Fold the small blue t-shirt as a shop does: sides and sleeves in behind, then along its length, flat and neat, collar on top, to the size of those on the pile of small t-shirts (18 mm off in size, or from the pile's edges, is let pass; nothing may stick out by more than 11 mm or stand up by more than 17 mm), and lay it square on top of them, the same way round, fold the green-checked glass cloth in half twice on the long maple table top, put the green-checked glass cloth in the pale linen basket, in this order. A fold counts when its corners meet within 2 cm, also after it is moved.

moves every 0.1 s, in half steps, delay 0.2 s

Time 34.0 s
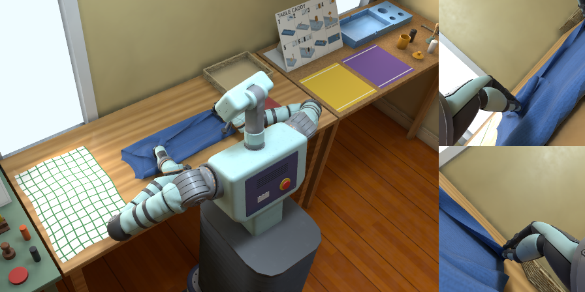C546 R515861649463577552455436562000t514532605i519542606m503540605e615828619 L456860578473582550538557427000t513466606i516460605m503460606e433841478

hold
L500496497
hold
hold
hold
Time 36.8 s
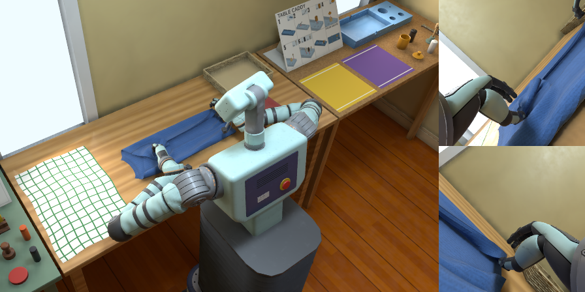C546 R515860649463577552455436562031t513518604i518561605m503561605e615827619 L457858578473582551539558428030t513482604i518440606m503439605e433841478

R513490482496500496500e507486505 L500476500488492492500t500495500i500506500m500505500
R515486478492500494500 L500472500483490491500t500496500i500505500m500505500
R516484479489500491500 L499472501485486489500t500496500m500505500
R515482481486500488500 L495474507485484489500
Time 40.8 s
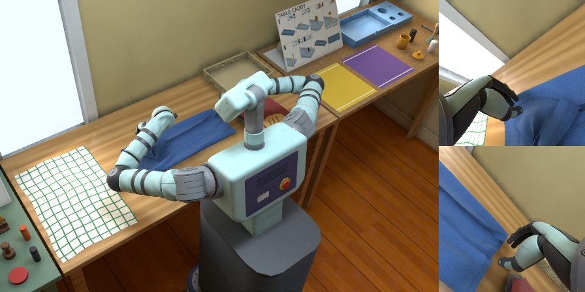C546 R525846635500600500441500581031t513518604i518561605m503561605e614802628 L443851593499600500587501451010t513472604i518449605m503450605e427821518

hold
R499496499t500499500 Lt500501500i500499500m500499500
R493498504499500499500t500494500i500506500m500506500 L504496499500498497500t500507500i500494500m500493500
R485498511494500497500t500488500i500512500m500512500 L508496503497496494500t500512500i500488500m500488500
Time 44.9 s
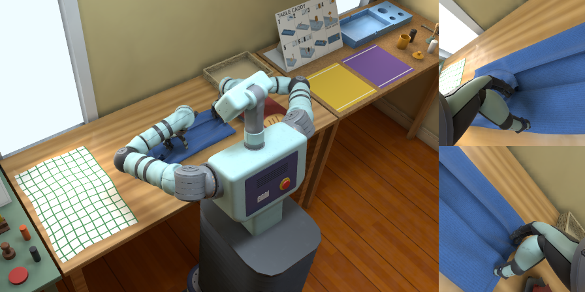C546 R521860635520594473445534576060t513503604i518575606m503576605e600807631 L477859591532594489589466469060t513497604i518425606m503425605e434816533

hold
L500496497
hold
Rt500502500m500499500 L500496497t500497500m500501500
R502488496503496500500t500507500i500494500m500493500 L500488497501504501500t500492500i500506500m500507500
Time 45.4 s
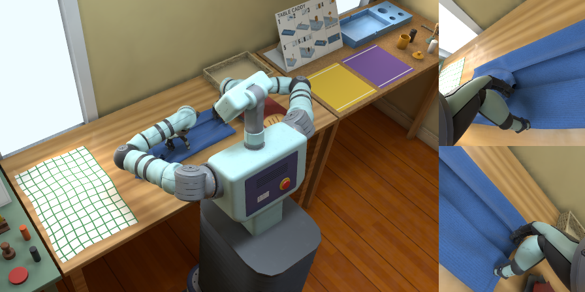C546 R522860634520594472445534576060t513503604i518575606m503576605e601807631 L479859590532594489589466469060t513497604i518425606m503425605e434813534

R505478493506492503500t500512500i500489500m500488500 L501476499503508506500t500487500i500511500m500512500
R507468490508484506500t500512500i500489500m500488500 L501464501504514510500i500511500m500512500
R509462489508476509500t500502500i500499500m500499500 L504456504505520512500t500496500i500504500m500505500
R510468488508472509500t500506499i500497499m500498499 L504458504505524512500t500497500i500504500m500504500e498466510
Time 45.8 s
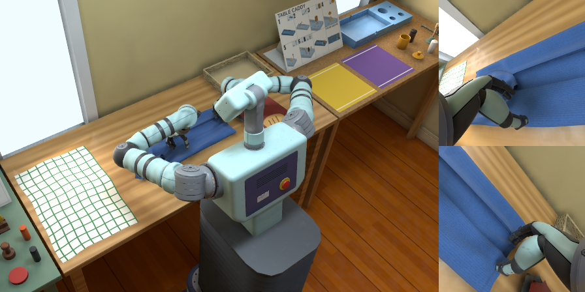C546 R522857633520595476441531574044t513511605i518568606m503568605e602806631 L478856590529595489588469465043t513488604i518432606m503433606e433811534

R510480488505470509500t500501500i500496500m500497500 L503464506505528509500t500499500m500501500e497476503
R510486488502468509500i500497500m500498500 L501468510507530505500t500501500i500501500
R510488488502466509500 L500470511506530503500t500499500i500502500m500501500
R509490486504466507500t500502500i500499500m500499500 L500474511504530504500t500494499i500505499m500503499
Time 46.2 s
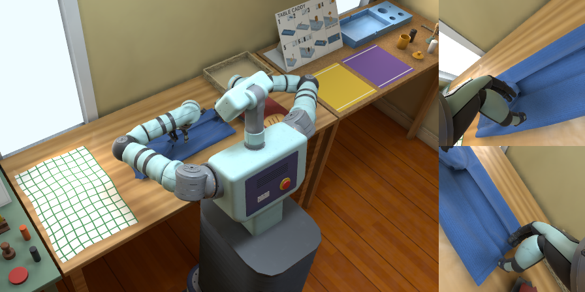C546 R524851631517597485424523561035t513516604i518563605m503563605e608804630 L479848592519597488582477447034t513484604i518437606m503438605e433804536

R510490488504468507500t500507499i500495499m500498500 L500476511505530506500t499500500i500501500m500501500
R510490488502468509500t500500499i500499500m501500500 L499478514507530505500t499500500
R512492486502468509500t500499500m500499500 L498478515507530505500m500499500
R511494485501468507500 L498482515505528506500e506528497
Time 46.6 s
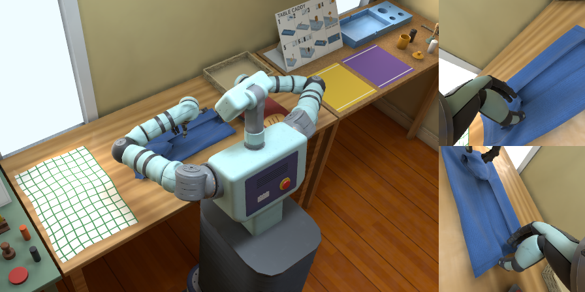C546 R526850629514599492410516539030t513519604i518560605m503562605e615804627 L479843595513598488568482428030t513482604i518440605m503439605e432806535

R509494486503468506500t500500501 L498484518505528506500
R510496488504468507500 L496488520506530503500
R510496488502470509500 L498490518506528503500
R508496488503474506500 L498494515504522504500
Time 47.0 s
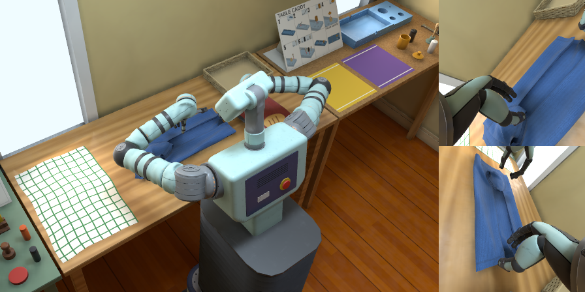C546 R529849627510600497402510516032t512517604i518561605m503562605e620803625 L478840600507599490550488414032t512483604i518439606m503439605e433811534

R505496490501482504500 L498496510504516504500
R503496494500490503500 L498496504504510502500
hold
R500498497
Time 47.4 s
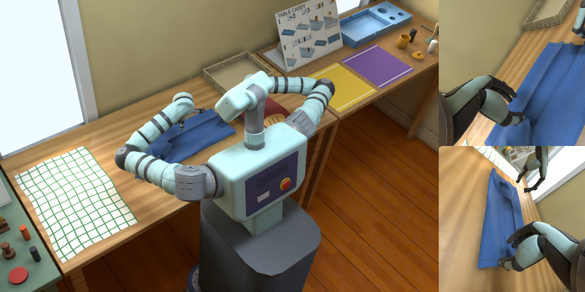C546 R530849625505600500400505499032t513517605i518562605m503562605e624803623 L477839604503600492536491407032t512483604i518439606m503439605e434814534

L500498497500500500500
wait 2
R500496497500498500500 L504496502500502500500
R500498494500494500500 L508496509500508500500
R500498494501490501500 L513498520503512500500
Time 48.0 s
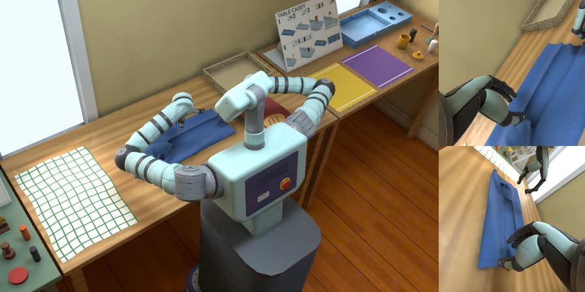C546 R530849625505600500400505498032t513517605i518562605m503562605e624803623 L477839604503600492536491407032t512483604i518439606m503439605e434815534

R502498496501486501500 L519500529503516500500
R502500496499482501500e497516500 L524502535503522500500
R500502494499480501500 L528502542506526500500
R500502494500480503500 L529504544506528500500
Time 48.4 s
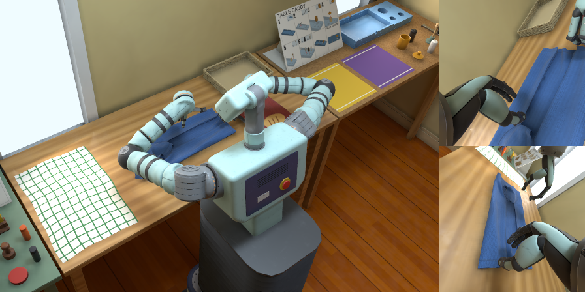C546 R530849625504600501400504491032t513517605i518562605m503562605e624804623 L480839609502600492527492404032t512483604i518439606m503439605e437816537

R502502493500478503500 L529506544506528500500
R502502493500478503500 L529508544506528500500
R500504494500478503500 L529508544506528500500
R502504496499478501500 L529510541507528499500
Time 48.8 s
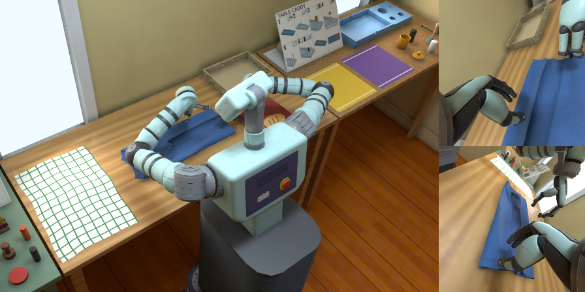C546 R530850624502600500403502475032t513517605i518562605m503562605e624806623 L487841619501600495507495400032t512483604i518439606m503439605e444819542

R502504496499478501500 L529512541507528499500
R499504496501482501500 L529512541506528500500
R500506494501484501500 L529512541504528499500
R500506494499486501500 L532514544504526499500
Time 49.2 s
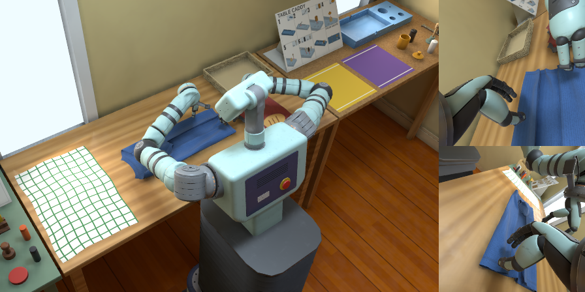C546 R531852623501600500409500459032t513517605i518562605m503562605e622809623 L493844629500600498485498401032t512483604i518439606m503439605e450820547

R502506496499490501500 L536516548503524500500
R500506497500492500500 L536518548501524499500
R500508497500492500500 L536520548501524499500
R499510496500490500500 L534524542503524500500
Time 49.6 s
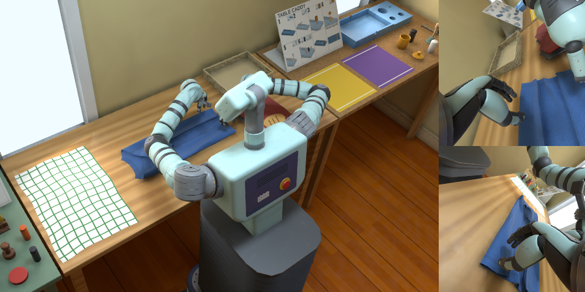C546 R531854623499600500414499450032t513517605i518562605m503562605e621811623 L501848640500600500465500406032t512483604i518439606m503439605e460818553

R500512494500490500500 L530528535503524500500
R500514494499492501500 L520530522503520497500
R500518497500494503500 L511534509503518497500e540480514
R500524497 L504536502503512500500e528484510
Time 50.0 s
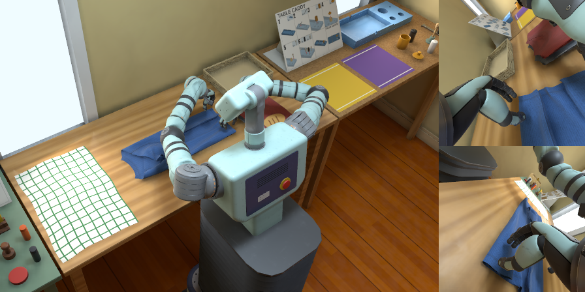C546 R531857623499600499417499444032t513517605i518562605m503562605e620813623 L508854650500600500448500414032t512483604i518439606m503439605e475814560

R500530497 L499536499e522496504
R499528499 L499532496e518502502
R500522497 L500522494501500499500e515502502
R500512497 L500510494
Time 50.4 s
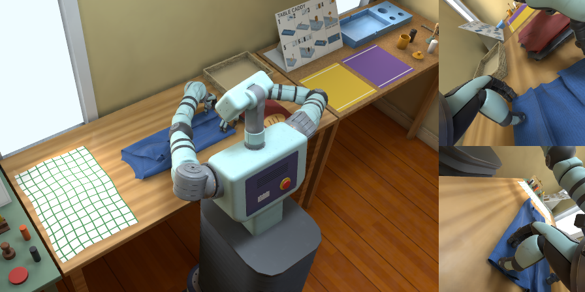C546 R531863623498600499419498441032t513517605i518562605m503562605e619817622 L510863652501600502441502419032t512483604i518439606m503439605e481812562

L499504493t501499500
hold
Rt501500500
Lm500499501
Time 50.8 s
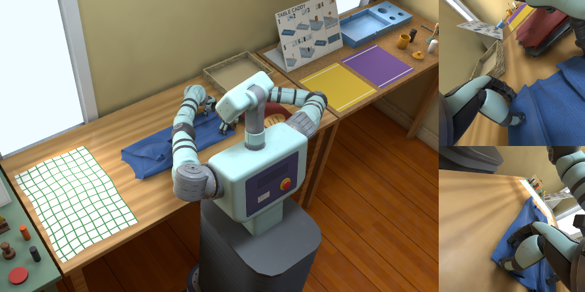C546 R531866622498600499419498441032t512517605i518562605m503562605e619819622 L510866652502600503441503419032t512483604i518438606m503439605e483812562

hold
Rt501505500i500495500m500495500 Lt501496501i500506500m500504501
R497502497 L499504493t501496500m500505500
R496502496i500495500 L496504490t501495500i500506500m500506500
R495502494t500506500i500494500m500495500 L496504490t501494500i500507500m500506500
R495502494i500494500m500495500 L495504491i500507500m500505500e485500498
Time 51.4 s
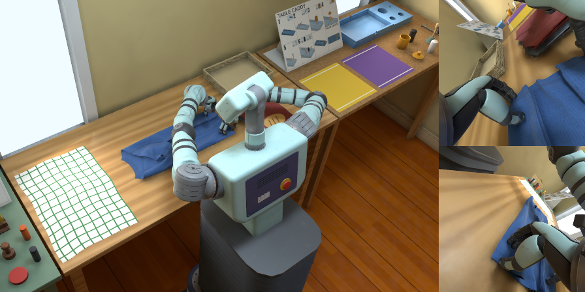C546 R530866622498600499419498441027t512519605i518559606m503558605e619819622 L510866652501600502441503419028t512482605i518441606m503442606e482812562

R495502494t500506500i500494500 L493504490t501495500i500507500m500506500e485498498
R495504494t501506499i500493499m500495500 L496504490t501495500i500508499m500506500e486502497
R495504494t501506499i500493499m500495500 L496504490t501495500i500508499m500506500e489502497
R495502494t501506499i500494499m500495500 L493504490t501495500i500508499m500506500e490502498
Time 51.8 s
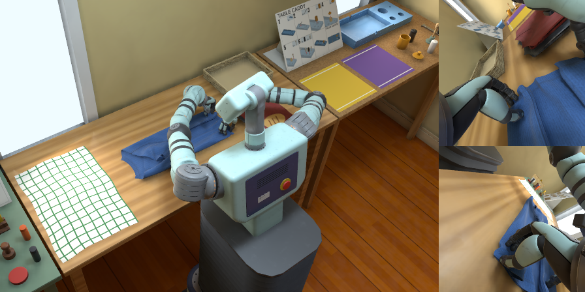C546 R529866622498600499419498441018t512522605i518553606m503553605e618819622 L509866651502600503441503419017t512477605i518447606m503448606e478812561

R496502496i500495500m500495500 L493504490t501495500i500507500m500506500
R496502496t500504500i500495500m500495500 L496504490t500495500i500507499m500506499
R495502494t500505500i500495500m500495500 L496504490t500494500i500507498m500506499
Rt500502500i500494499m500495500 L495504491t501493500i500507498m500506499
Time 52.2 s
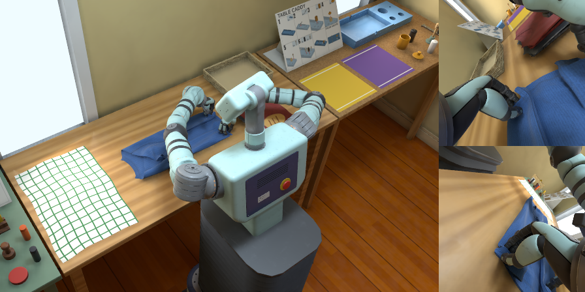C546 R528866621498600499419498441009t512526604i518547605m503548605e617820622 L508866650502600503441503419005t512472605i518454606m503455606e475812561

R497504497t500501500i500494499m500495500 Lt501495499i499504499m500503499
Rm500494499 Lt502489496i498508497m501506497
Rt501505499i499499499m500497499 Lt502483494i498512495m501508496
Rt501512497i499496498m500497498 Lt502481493i498513494m501509496
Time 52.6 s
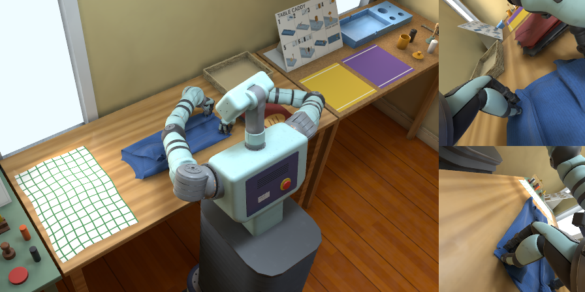C546 R528866620498600499419498441005t512525605i518542605m503544606e617820622 L508865649502600503441503419002t512471606i519456606m503457607e474812560

Rt502517495i499494497m501496497
Rt502520494i499492496m501495497 Li497512495
hold
hold
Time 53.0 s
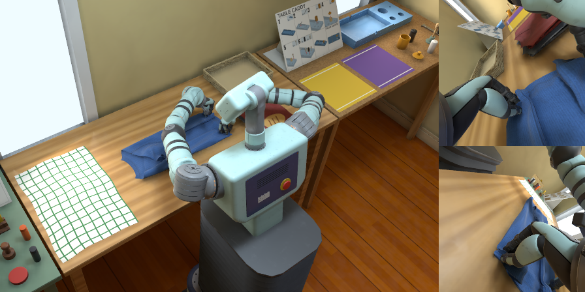C546 R528866620498600499419498441003t512525605i518539604m503542605e617820622 L508866649502600502441503419001t511471605i518458605m504457607e474812560

hold
hold
R499494496500500497500 L496496493
R496484493502500496500 L493486493501502499500
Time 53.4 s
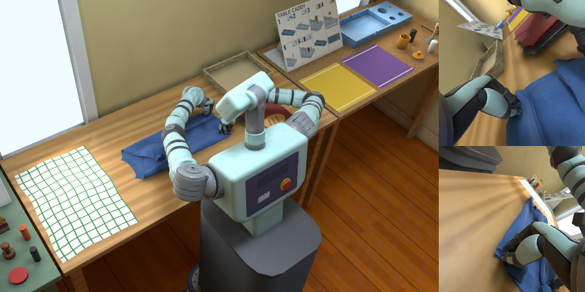C546 R528866620498600499419498441002t512527605i518540605m504542605e617820622 L508866649502600502441503419001t511471605i517458605m504457606e474812560

R492472491503500494500 L491472490503504497500
R489460485506500492500 L488458487503504497500
R487452480507500490500 L484450482504506496500
R483446478509500489500 L481446479506508495500
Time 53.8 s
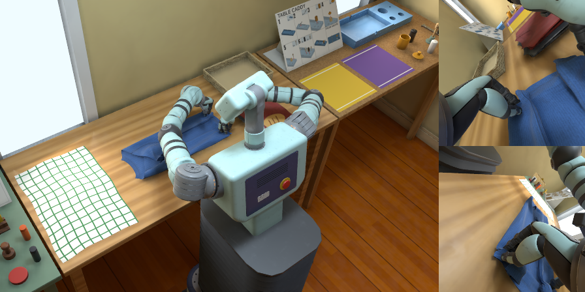C546 R527863620501600501419501441002t512527605i518541605m504542605e615818624 L507863648503600503440504420001t511471605i517458605m504457607e470812559

R476444476509500489500 L476444476506510495500
R470444473507500490500 L469444475507510493500
R467448470506500489500 L466448472509510492500
R466450469506500489500 L463450469509510492500
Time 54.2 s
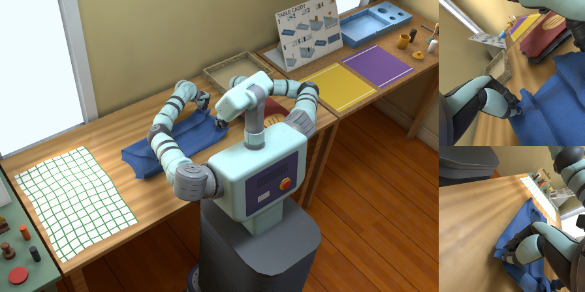C546 R523852616509599507419512442001t512527605i518541605m504542605e609810628 L502852645506600507435509424001t511471605i517458605m504457607e460810556

R462454467507500490500 L462454467509510492500
R460460466507500490500 L460460466509510492500
R458466466509500489500 L458466466507510490500e460502469
R456470464510500488500 L456470464506510492500
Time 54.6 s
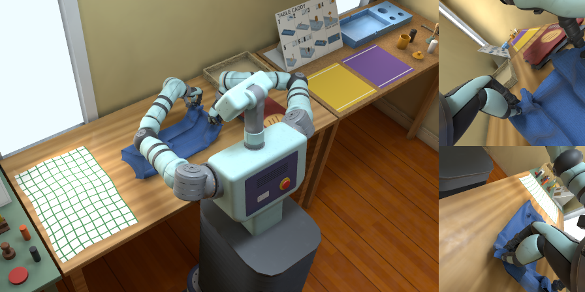C546 R516841610517598512421521443001t512527605i518541605m504542605e596803633 L495841639512598513431518430001t511471605i517458605m504457607e448809549

R454472461510500488500 L454472461506510492500
R452472460509500489500 L451472461507510490500
R452474460509500489500 L449476460507508490500
R449480460510500488500 L449480460507508490500
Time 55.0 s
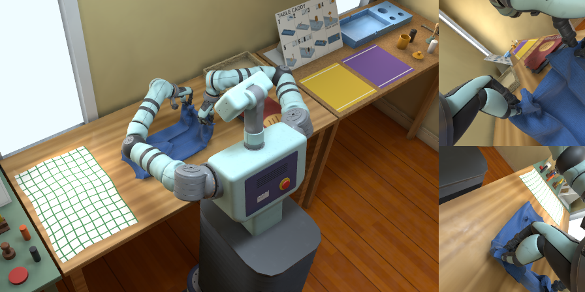C546 R506835603526595519423533445001t512527605i518541605m504542605e578795634 L485835632520596518427527437001t511471605i517458605m504457607e439810542

R449486460509500486500 L451486461506510492500
R451490461509500489500 L451492461506510492500
R454496461507500490500e426490464 L451496461506508492500
R452500460506498492500e429496462 L454498461505508493500
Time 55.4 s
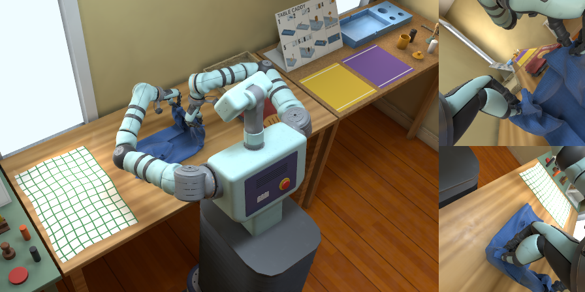C546 R495831594536590526427544447001t512527605i518541605m504542605e559787629 L473831624528594521425535444001t511471605i517458605m504457607e433813533

R452502460507500493500e431496457 L454502461505508493500
R454506461507500493500 L452506463505506493500
R454508461507500493500 L452508463505506493500
R456510464507500493500 L453512464505506493500
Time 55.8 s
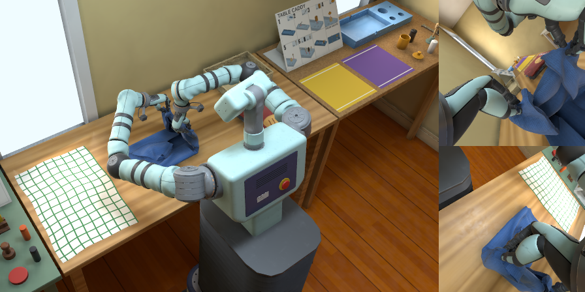C546 R484831586543585531431553450001t512527605i518541605m504542605e543784621 L462831616535591524424542450001t511471605i517458605m504457607e428816525

R462512470506500495500 L462512470503506494500
R469510475504500496500 L469510475502506496500
R478508479503500497500 L480508481502504496500
R486506485501500499500 L488506487
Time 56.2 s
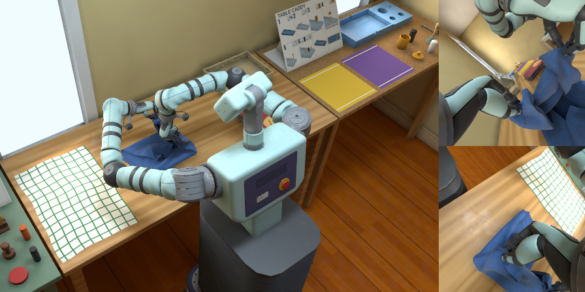C546 R473833579548580535435560453001t512527605i518541605m504541605e531783610 L452833608541588525425548455001t511471605i517458605m504457607e426819519

R495502494 L496502493500502500500
L500498497
hold
hold
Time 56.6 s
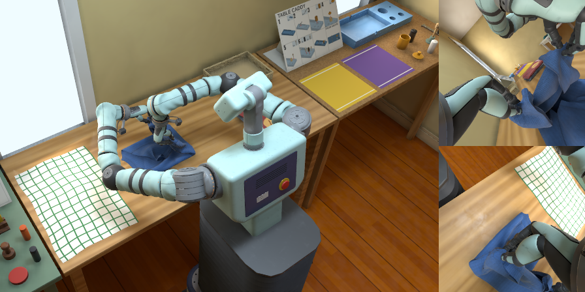C546 R469835576550579536436562454001t512527605i518541605m504541605e526784605 L448835605543587525425550457001t511471605i517458605m504457607e426820517

hold
hold
L506498500
hold
hold
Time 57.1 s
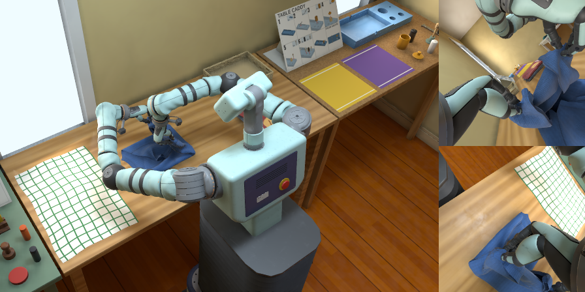C546 R469835576550579536436561454001t512527605i518541605m504541605e526784605 L448835605543587525425550457001t511471605i517458605m504457607e426820517

hold
B500504500
B500517500
R501498499501500499500 L500496497 B500531500
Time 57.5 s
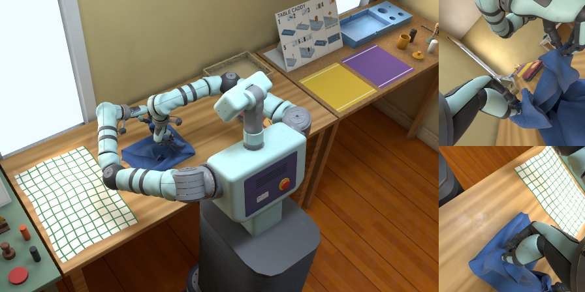C546 R469835576550579536436561454001t512527605i518541605m504541605e526784605 L448835605543587525425550457001t511471605i517458605m504457607e426820517

B500539499
R491498490 B500536500
B500523500
hold
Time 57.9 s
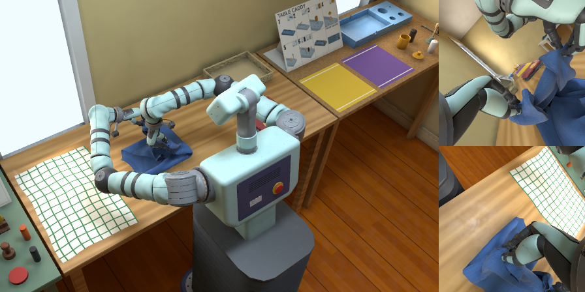C546 R461835570550579536436562454001t512527605i518541605m504541605e517784598 L439835599543587524425550457001t511471605i517458605m504457607e417820510

hold
hold
hold
hold
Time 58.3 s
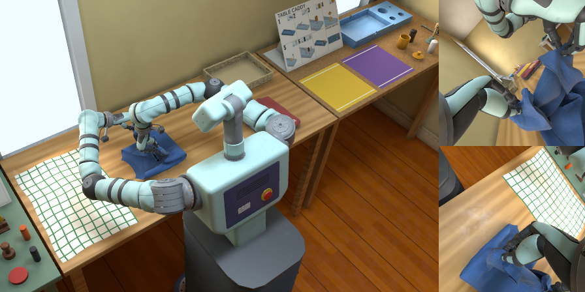C546 R455835566550579536436562454001t512527605i518541605m504541605e513784596 L434835596543587524425550457001t511471605i517458605m504457607e412820507

hold
hold
hold
hold
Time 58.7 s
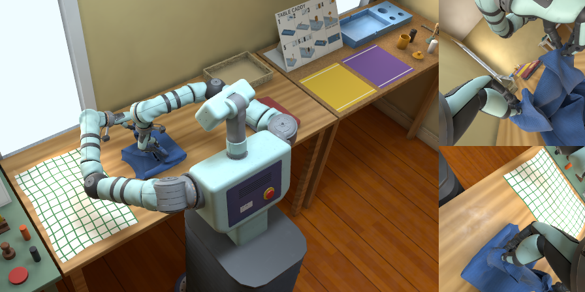C546 R455835566550578536436562454001t512527605i518541605m504541605e512784595 L434835595543587525425550457001t511471605i517458605m504457607e412820507

hold
R499502496 L499502496
R496508493 L495508494501502499500
R496512490 L492512494502502496500
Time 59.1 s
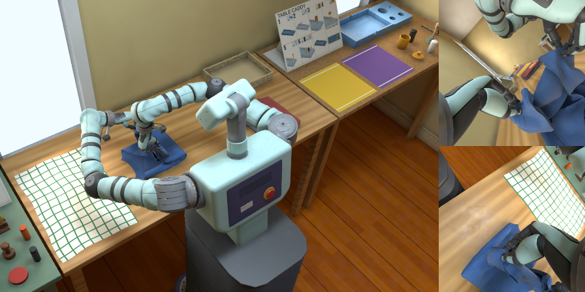C546 R456835566550579536436562454001t512527605i518541605m504541605e512784595 L434835596543587525425550457001t511471605i517458605m504457607e412820507

R496514490 L492514494502504496500
R495516488 L490516493503504497500
R495516488 L490516493503502497500
R495518488 L489516494503502497500e514516512
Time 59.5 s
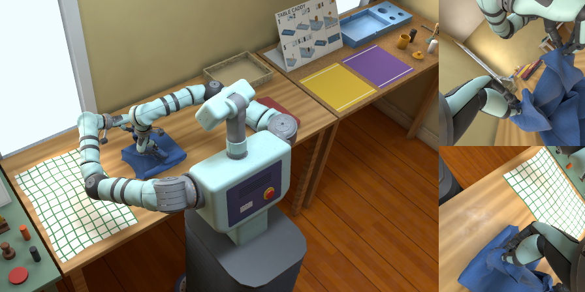C546 R454838564550579536436562454001t512527605i518541605m504541605e511786593 L432838595546585525425552459001t511471605i517458605m504457607e413822507

R493518490 L489516494503504497500e515516516
R495516488 L490518493502504496500e514512515
R495516488 L492516494502504496500e511510515
R495512491 L492512494e511506515
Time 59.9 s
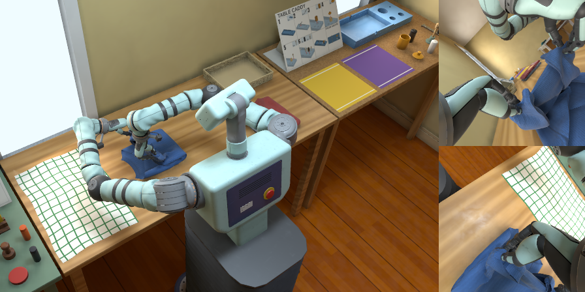C546 R452843562550579536436562454001t512527605i518541605m504541605e509789590 L429843593549584525426555462001t511471605i517458605m504457607e415825508

R498510491 L496508496e509506513
L500502497500502500500
hold
hold
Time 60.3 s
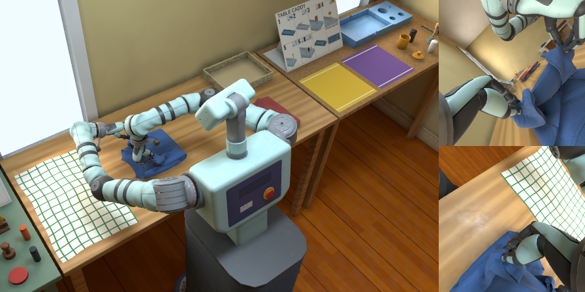C546 R450846560550579536436562454001t512527605i518541605m504541605e507791588 L427846592551582525426557464001t511471605i517458605m504457607e417827510

hold
hold
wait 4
R501502499 L501502499
R499506499501500499500 L500506497501500499500
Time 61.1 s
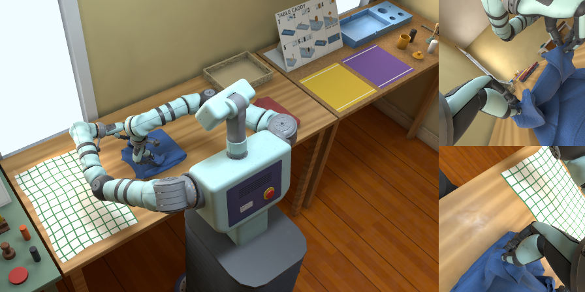C546 R450847560550579536436562454001t512527605i518541605m504541605e507792588 L427847592551582525426557464001t511471605i517458605m504457607e417827510

R499510499503498497500 L500512494e510514507
R499514499504500496500 L500516494e514516509
R497516497504500496500 L499516496
R497516497504500496500 L499516496501500499500
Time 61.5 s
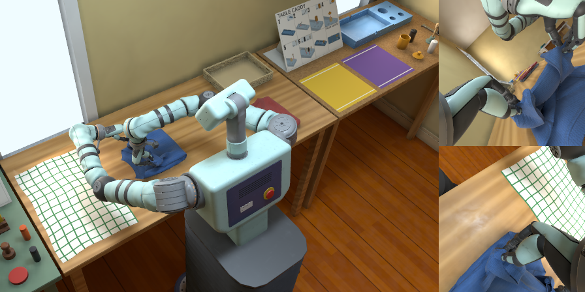C546 R449849560551577538438564455001t512527605i518541605m504541605e506793586 L426849592552582525426558465001t511471605i517458605m504457607e418829510

R497516497503500494500 L500518494
R497514497503500494500e488506475 L500516494501500499500
R497514497504500496500e488504475 L500516494e512508510
R497516497504500496500 L499516496e515508513
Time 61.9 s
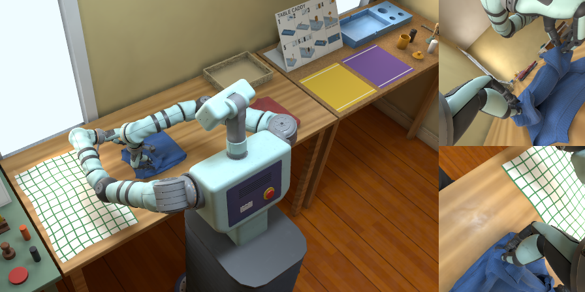C546 R448853559555574539440567456001t512527605i518541605m504541605e504795582 L425854591553581526427559465001t511471605i517458605m504457607e420831511

R500512497503500497500 L502512496499500499500
R501508499 L502508496
R501504499501500499500 L501502499
hold
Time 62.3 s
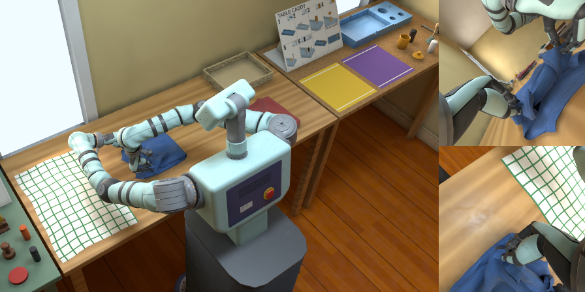C546 R447857559557571541442570458001t512527605i518541605m504541605e502796577 L425858590554580526428560465001t511471605i517458605m504457607e422833512

R503496500
hold
hold
hold
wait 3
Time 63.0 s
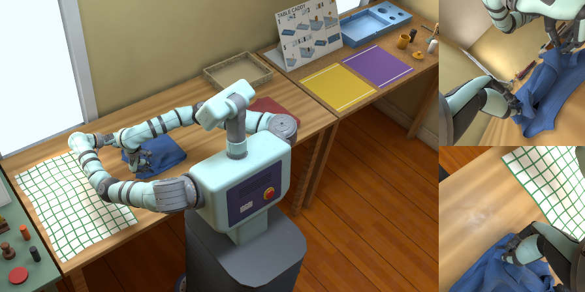C546 R447857559557571541443571459001t512527605i518541605m504541605e502797576 L424858590554580526428560465001t511471605i517458605m504457607e422833512

hold
Re503520497
Ri499491496m500496498e503530497 Lt503481494m500508496
Rt501511497i500498499m499502500 L503496497t502489496i500504498m500501497
R503496497t501498499i500512501m499511500 Lt501503499i501490501m500491499
R500492497t500489500i500520501m500520501e496490493 L502492496t501512499i500481501m500479501
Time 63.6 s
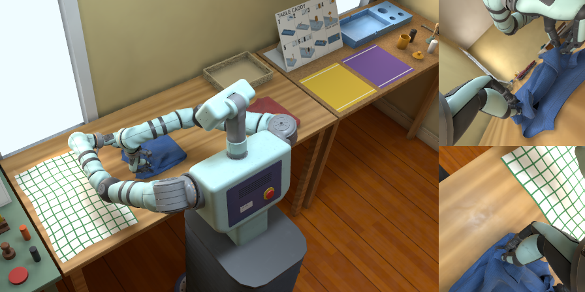C546 R447857559557571541443571458001t512527605i518540605m504541605e502800576 L424858590554580526428560465001t511471605i517458605m503457607e422832512

R500492497t500486500i499519500m500518500e496486493 L502492496t501514499i500479500m500482499
R501492499t500489500i499514499m500512500e496492493 L500492497t501512500i500484499
R501492499t500495500 L500490497t500505500i500492498
R500492497i500502500 Li500497499
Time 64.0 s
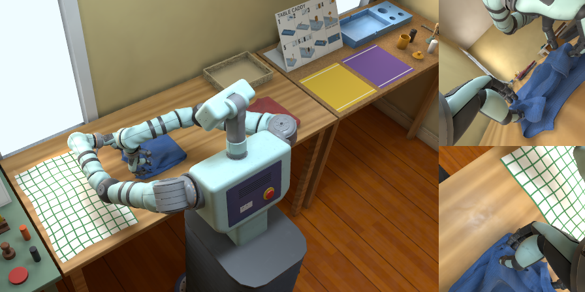C546 R446856559557571542443571459029t512518605i518559606m503560605e502799576 L424857590554580526428560465029t512481604i518442606m503439606e421833512

R502492496 L502492496
Re500512494
R501494499 L500494497
Rt500501500
